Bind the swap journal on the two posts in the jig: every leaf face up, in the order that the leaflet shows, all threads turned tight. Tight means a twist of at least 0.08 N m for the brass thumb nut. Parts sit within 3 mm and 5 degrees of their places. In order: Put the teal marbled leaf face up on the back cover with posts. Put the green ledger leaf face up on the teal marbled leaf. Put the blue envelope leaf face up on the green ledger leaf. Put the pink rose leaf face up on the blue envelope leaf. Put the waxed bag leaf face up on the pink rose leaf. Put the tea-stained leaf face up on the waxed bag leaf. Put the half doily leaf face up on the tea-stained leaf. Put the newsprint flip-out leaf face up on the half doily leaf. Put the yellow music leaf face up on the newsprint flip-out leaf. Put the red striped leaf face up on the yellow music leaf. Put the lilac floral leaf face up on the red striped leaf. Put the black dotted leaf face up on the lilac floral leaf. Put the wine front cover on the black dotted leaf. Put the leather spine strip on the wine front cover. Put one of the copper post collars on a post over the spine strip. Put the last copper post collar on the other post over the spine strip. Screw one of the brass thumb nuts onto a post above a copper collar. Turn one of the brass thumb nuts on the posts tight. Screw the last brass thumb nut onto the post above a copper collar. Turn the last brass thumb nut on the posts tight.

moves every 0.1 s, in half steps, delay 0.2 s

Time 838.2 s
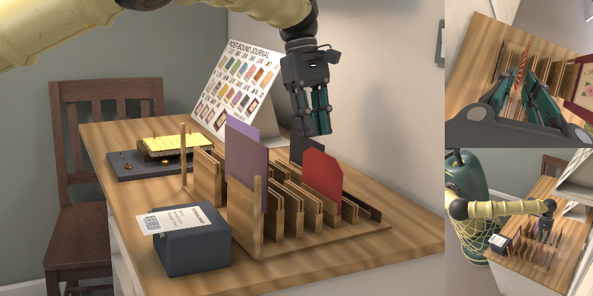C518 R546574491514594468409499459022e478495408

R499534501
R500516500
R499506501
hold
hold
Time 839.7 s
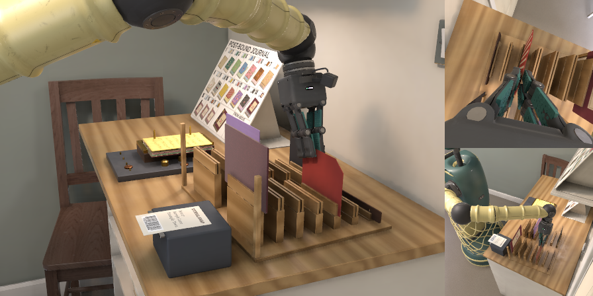C518 R545582492513594468409498459001e480499408

R500484500
R499468501
R499458501
R499452501
R490440508506494500500
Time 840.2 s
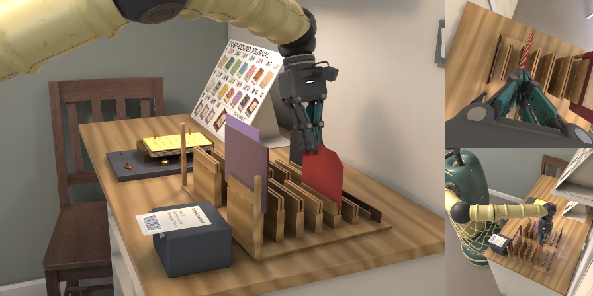C518 R545576492513594469409499459001e479496408

R480428517513484501500
R467438527521474503500
R458456535530468506500
R454470539534464504500
R451472542534464504500e497526435
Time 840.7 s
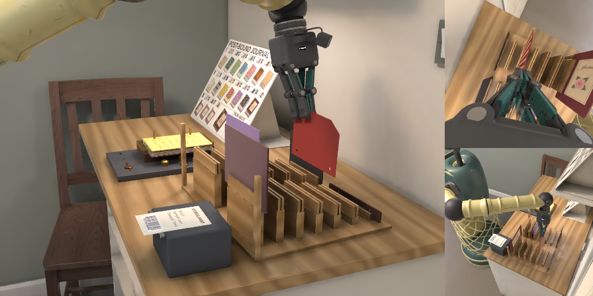C518 R539561497515598485417504444001e475491399

R448472542536464502500
R448476545537462501500
R447478547535462497500
R443482548535462497500
R440486551535464494500
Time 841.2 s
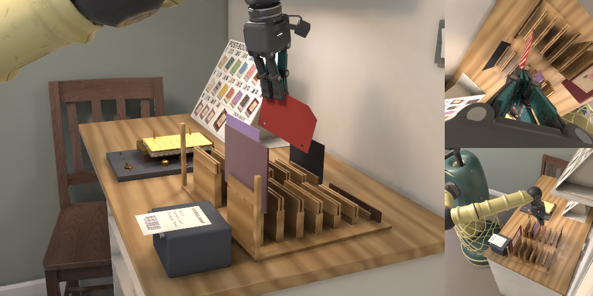C518 R525554509514597522440525424001e475498384

R439490553536464490500
R435496554538466488500
R432500557538466488500
R427508560537468485500e511562475
R423514565537468483500
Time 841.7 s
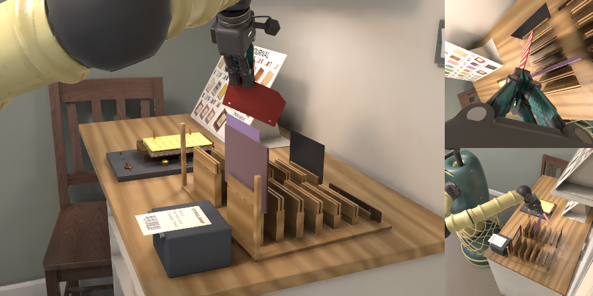C518 R508551523510583555469555422001e476508374

R417524568536472481500
R416532569535474483500
R414544571532478483500
R418550566528482484500e521550527
R418558564525484485500e524558536
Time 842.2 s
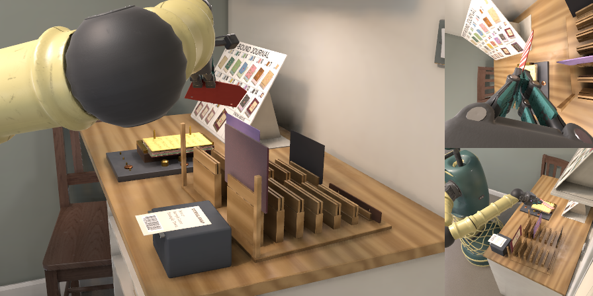C518 R487558541505561579498579439001e480521375

R424562561521486486500e526570543
R429568555518490489500
R439570547515492492500
R458558532510494495500
R477544517506498497500
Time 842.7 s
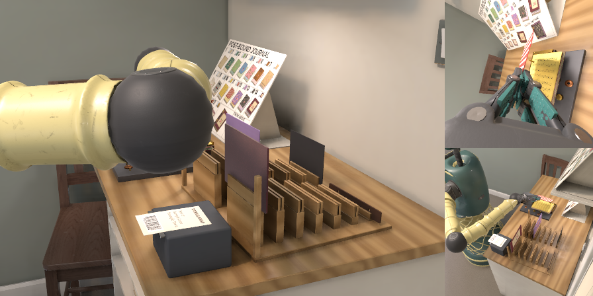C518 R468574556502546589513588454001e486541386

R490524508
R497510503
hold
hold
hold
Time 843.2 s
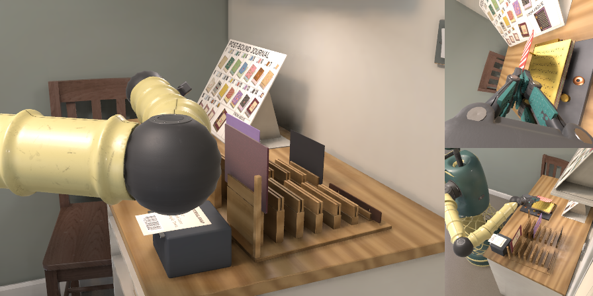C518 R464580558502544590515589457001e487550388

hold
R500500500
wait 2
R499518501
R499534501503498500500
R500536500
R500528500
R499524501
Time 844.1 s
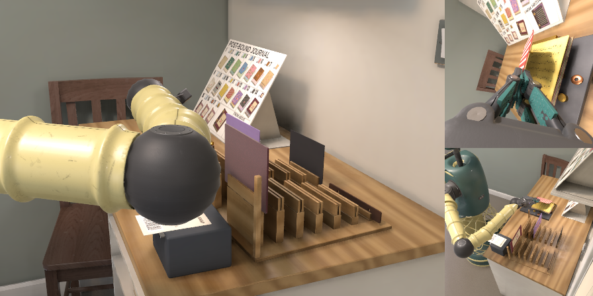C518 R464586558501542591515589458001e487555388

R499524501
R500516500
hold
hold
R499500499500500500510
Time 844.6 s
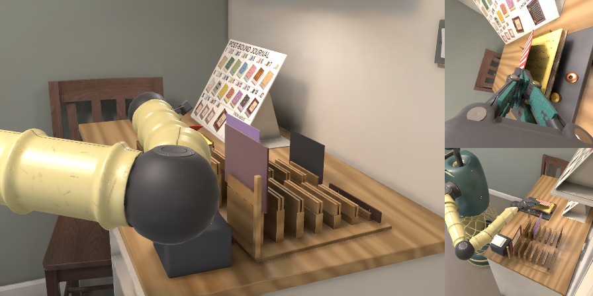C518 R464591558501542591515590458001e486559388

R499500499500500500507
hold
hold
R499498499
R500488479
R499478456
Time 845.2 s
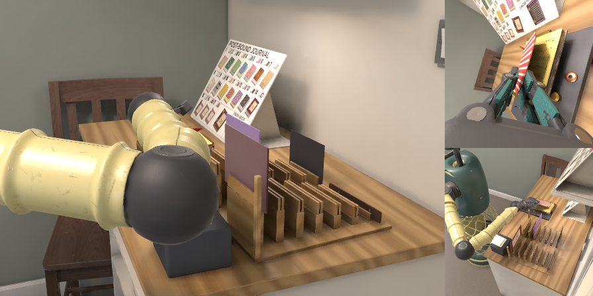C518 R464591558501542591515589458013e486559387

R500470438497502500500
R502464432494504503505
R514458448485510511500
R528456469473518518507
R536454484464522522500
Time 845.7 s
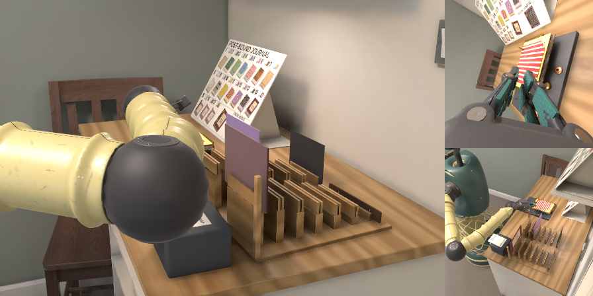C518 R466582543503547588510588453018e482546374

R538454488463522523505
R538456488463524523500
R540456488461526522504
R541458491463528520500e497426545
R542460489465530517506
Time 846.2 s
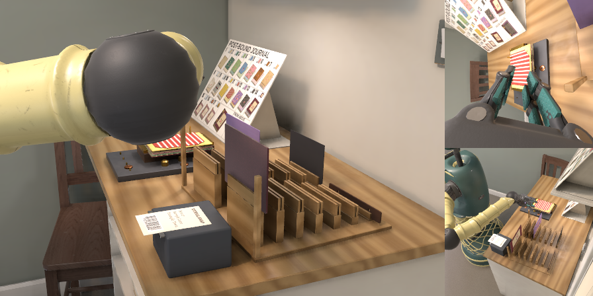C518 R475572539508571570484570430029e481518381

R543462488465530515500
R546464488464532513508
R548466489462534512500
R549468488464534510509
R550468486465534509500
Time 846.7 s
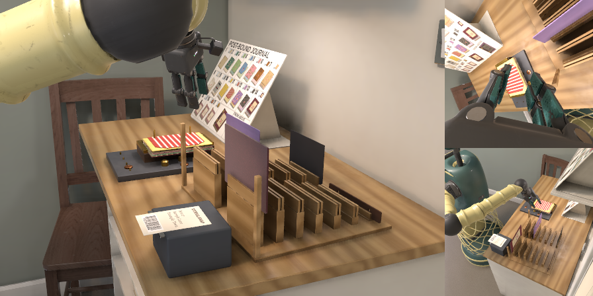C518 R487561536511591541455541421045e479500394

R554472484465536506512
R560476484465536503500
R563484484465536500513e488464573
R570490482464538498500e491472578
R577498481464536495511e493480580
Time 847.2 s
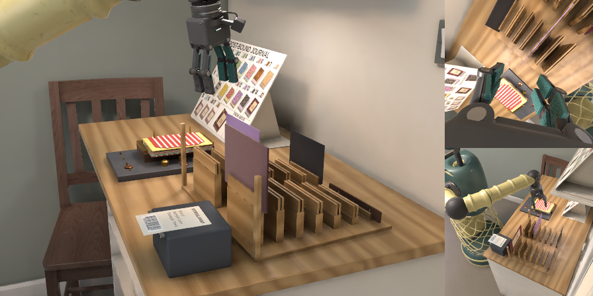C518 R503554531512599503427511433076e475488411

R580506480467534492500
R580514480470530492504
R566516484477524493500
R546514488484516494500
R524506495490508496500
